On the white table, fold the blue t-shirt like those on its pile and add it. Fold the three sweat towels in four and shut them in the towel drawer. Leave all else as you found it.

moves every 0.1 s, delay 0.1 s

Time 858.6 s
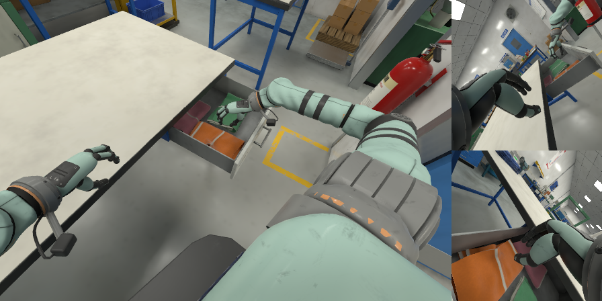C555 R511625366473596503404473505026t513520604i518559605m503559605e596572318 L443597299513591540473542414035t513485605i517437606m503437606e394511232 E457549

R507494496500515503500
R508494496501515503500
R508494496501516502500
R507495495500515502500
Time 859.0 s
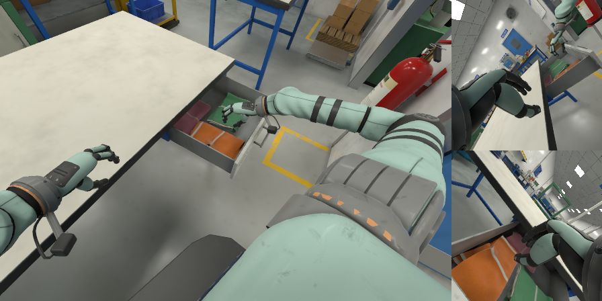C555 R514623365471595510409469527026t513520604i518559605m503559605e602566313 L443597299512591540473542414035t513485605i517437606m503437606e394511232 E457549

R506497495500513502500
R504498495500510502500
R503498496500507502500
R503497498501505501500
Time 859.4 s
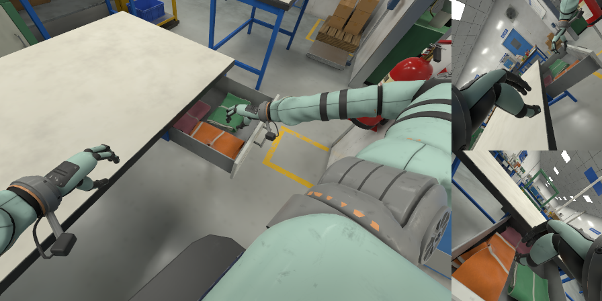C555 R516623363470594515416467543026t513520604i518559605m503559605e600545318 L443597300512591541473542414035t513485605i517437606m503437606e394511232 E457549

hold
L501498498
hold
Rt500501500
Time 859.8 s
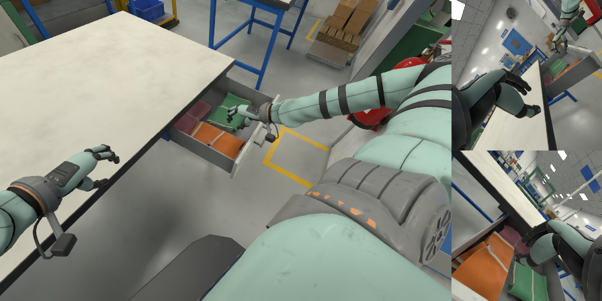C555 R517622363470594517418466546026t513520604i518559605m503559605e596538321 L443597299512591540473542414035t513485605i517437606m503437606e394511232 E457549

R497499498499500499500t500505500i500496500m500496500
R493501498499500498500
R489503499498500497500t500505500i500496500m500496500
R486506500497500495500t500504500i500496500m500496500
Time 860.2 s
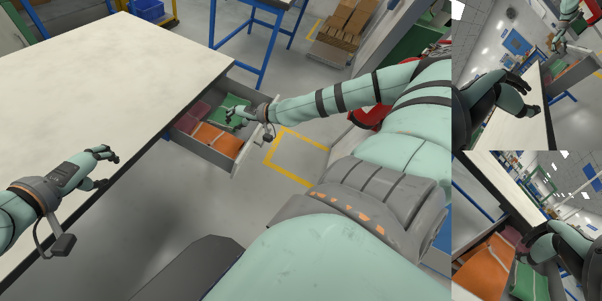C555 R515624363472595515417468546019t513524604i517555605m503556605e594538323 L443597299512591540473542414035t513485605i517437606m503437606e394511232 E457549

R484508500497500494500t500504500i500496500m500496500
R482510499497500493500t500504500i500496500m500496500
R483511498496500493500t500504500i500495500m500496500
R487509498496500494500t500501500i500499500m500500501
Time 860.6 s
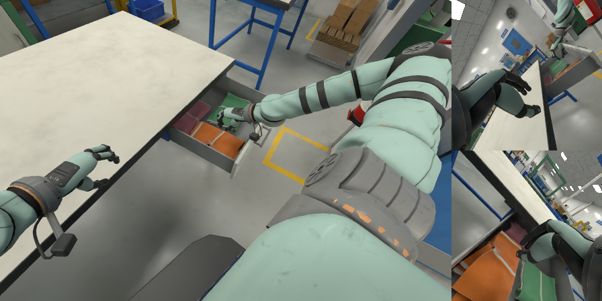C555 R508629363481598510415478548010t513528605i517551605m503551605e588541329 L443597299512591540473542414035t513485605i517437606m503437606e394511232 E457549

R490508499497500495500t500505498i500497499m500499499
R490510499498500495500t500502500i500498500m500498500
R488514499498500495500t500505498i500496499m500498499
R488517500498500495500t501510497i500493498m500496499
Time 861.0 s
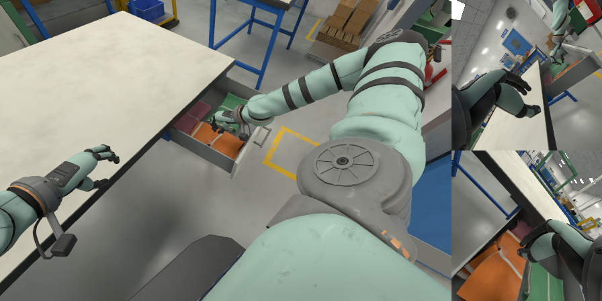C555 R503634363489599506414487549004t513532604i517548605m503549605e578540337 L443597299512591540473542414035t513485605i517437606m503437606e394511232 E457549

R488518499497500495500t501515494i499490496m500495498
R490519499498500495500t500497501i500501501m500501501
R493519499498500495500t500497501i500501500m500501501
R496519498498500496500t500493502i501503501m500502501
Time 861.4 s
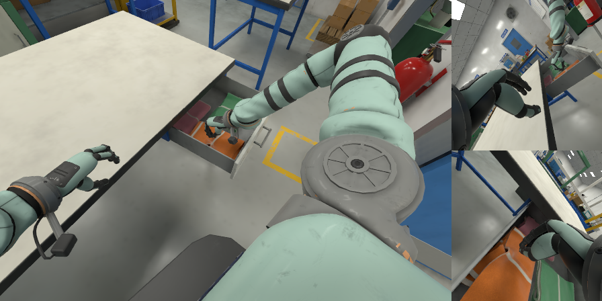C555 R498643363496600502413496549000t513536603i517546605m503547604e566542343 L443597299512591540473542414035t513485605i517437606m503437606e394511232 E457549

R498517499499500497500i500501501e480508507
R500514499t500497501i500501501e485507505
R501510498500500499500t500499501e491507503
R501505498e493505502
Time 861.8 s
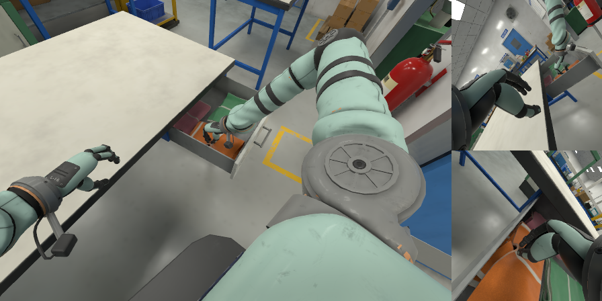C555 R498651363500600500413500549004t513531604i518547606m503548605e558545346 L443597299512591540473542414035t513485605i517437606m503437606e394511232 E457549

Re496502501
hold
hold
R500499499
R500501499
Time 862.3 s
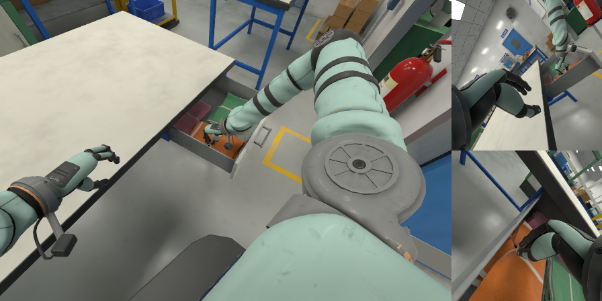C555 R498652363500600500413500549004t513531605i518547606m503548605e557546346 L443597299512591540473542414035t513485605i517437606m503437606e394511232 E457549

R500503499
R501504499
R501504499e496505501
R500504498501500501500e496506501
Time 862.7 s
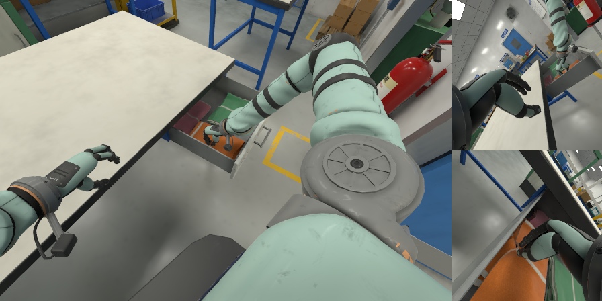C555 R498655363500600500413500549004t513531605i518547606m503548605e557548346 L443597299512591540473542414035t513485605i517437606m503437606e394511232 E457549

R500504498
R501505499
R501505499
R500504498
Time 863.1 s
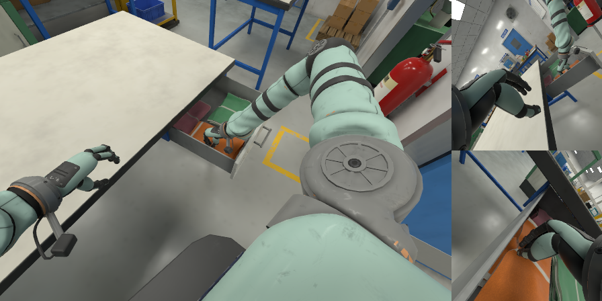C555 R498657363499600501413499549004t513531605i518547605m503548605e556550346 L443597299512591540473542414035t513485605i517437606m503437606e394511232 E457549

R500503499
R500502499
hold
hold
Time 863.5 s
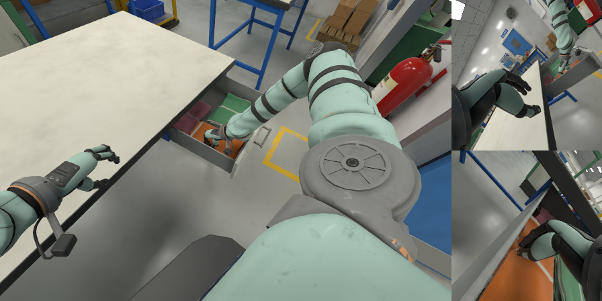C555 R498659363499600501413499549004t513531605i517547605m503548605e556552346 L443597299512591541473542414035t513485605i517437606m503437606e394511232 E457549

Rt500497500i500503500m500503501
R500498499t500490500i500510500m500509501
Rt500483499i500518499m500516500
Rt500476498i500524498m501523499
Rt501471497i500527496m501527497
R500498499t501468496i500529495m501529496
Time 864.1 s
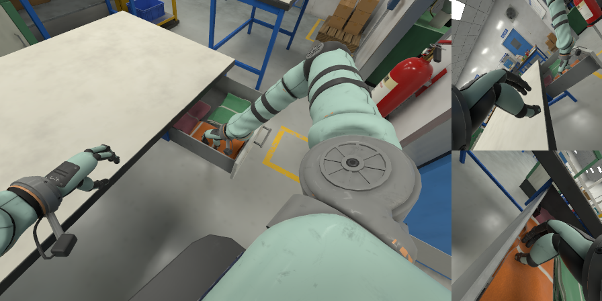C555 R498659363499600501413499549031t513518604i518562605m503561605e556552346 L443597299512591540473542414035t513485605i517437606m503437606e394511232 E457549

R500498499500500499500t501472495i500521498m501526496
Rt501480496i500504502m500519497
R500498499t500496500i500494504m499499502
R500498499499500500500t499508503i500491503m499489504
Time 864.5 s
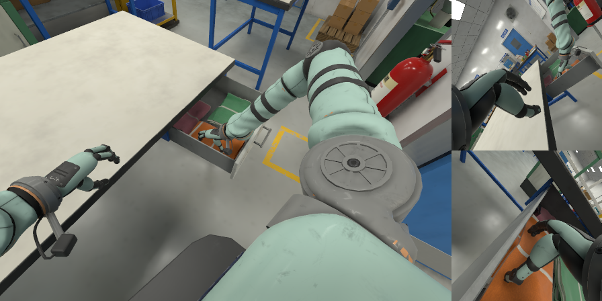C555 R498659363500600500413500549081t514485600i518590602m505593601e555552347 L443597299512591540473542414035t513485605i517437606m503437606e394511232 E457549

Rt499517505i500491502m499491504
R500498499t499518504i500491501m500494502
R500498499500500499500t500517503i500490501m500496501
Rt500510502i500494501
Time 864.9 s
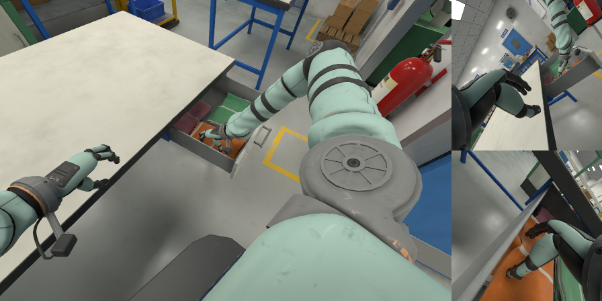C555 R498659363500600499413500549073t513497604i517579605m504585605e555551347 L443597299512591540473542414035t513485605i517437606m503437606e394511232 E457549

Rt500504500i500497500
hold
R500498499t500498499i500501499
R500498499500500499500t500499500i501500500m500498500
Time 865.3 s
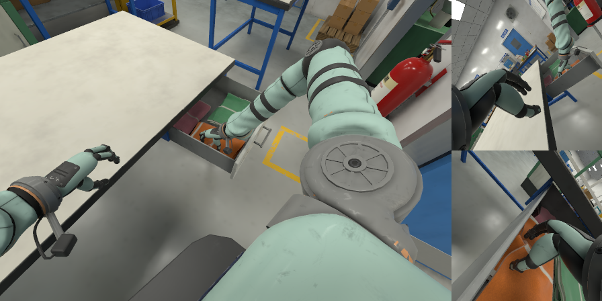C555 R498659363501600499413501549060t513505605i517573606m504582605e555551347 L443597299512591540473542414035t513485605i517437606m503437606e394511232 E457549

Ri500499500
Ri500499500
hold
hold
R500498499499500499500
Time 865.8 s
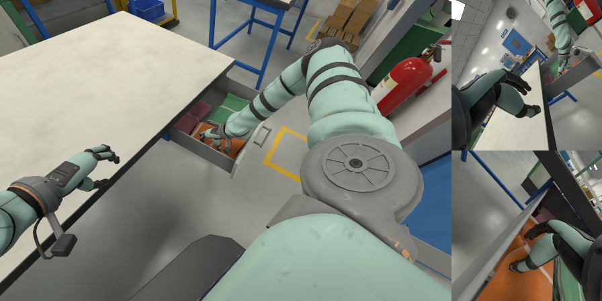C555 R498659363502600499413502549061t513504605i518573605m504581605e554551347 L443597299512591540473542414035t513485605i517437606m503437606e394511232 E457549

Rt500499500
hold
hold
R499494500501500501500t500504500i500498500m500498500
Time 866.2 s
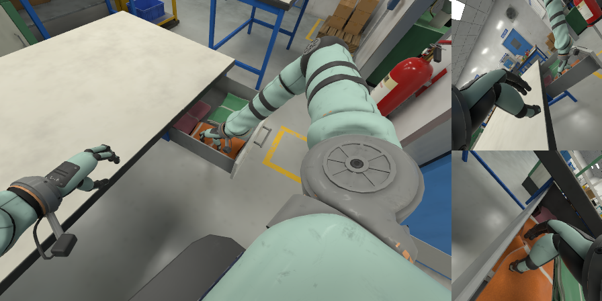C555 R498659363502600498413503549061t513503605i518573605m504581605e553550347 L443597299512591540473542414035t513485605i517437606m503437606e394511232 E457549

R498490502502500502500t500511500i500493500m500495500
R497487502501500502500t501518499i500489500m500493500
R496485501t501519498i500488499m500492500
R495486502t501517496i500487498m500490499
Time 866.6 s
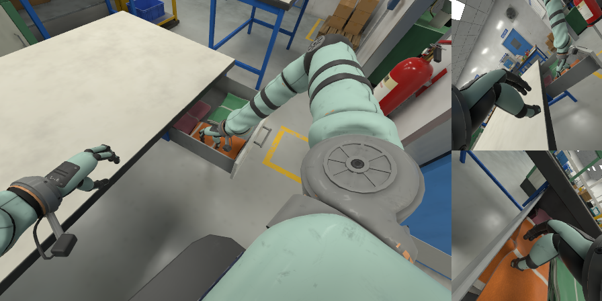C555 R497655364500600500413500549047t513512605i518567605m504577605e555548347 L443597299512591540473542414035t513485605i517437606m503437606e394511232 E457549

R495488502t499497500i500498500m500497500
R496491501t499498501i500497501m500495500
R495494501t499497502m500496501
R496496501i500496500
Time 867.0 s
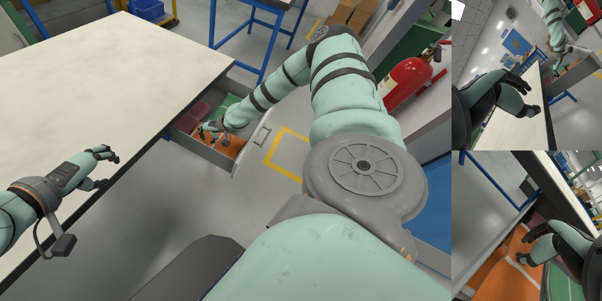C555 R495651365500600500413500549031t513520604i518558605m504568605e553544347 L443597299512591540473542414035t513485605i517437606m503437606e394511232 E457549

Rt500503500i500495500m500495500
Rt500505500i500495500m500495500
Ri500495500m500494500
Rt500504500i500495500m500495500
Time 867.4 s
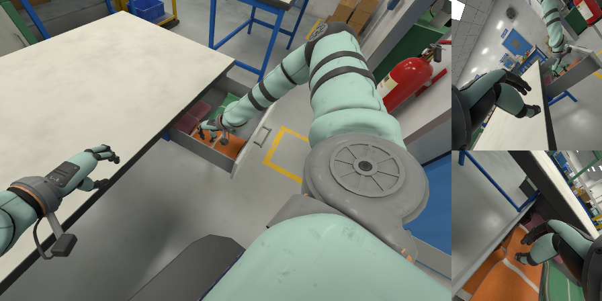C555 R494650365500600500413500549023t513523605i518554605m504563605e553544347 L443597299512591540473542414035t513485605i517437606m503437606e394511232 E457549

Rt500504500i500495500m500495500
Rt500504500m500494500
Rt500504500m500495500
Rm500494500
